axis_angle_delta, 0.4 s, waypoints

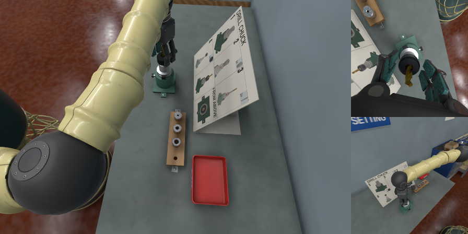R 762 157 173, 0 0 -100, -62 79 0, 63. Camera 729 -357 668, 8 44 -89, 99 -15 1

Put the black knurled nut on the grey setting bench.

position: 0.0 0.0 -0.1; rotation: 0.01 -0.09 -1.00 7.1; gripper: 6.2
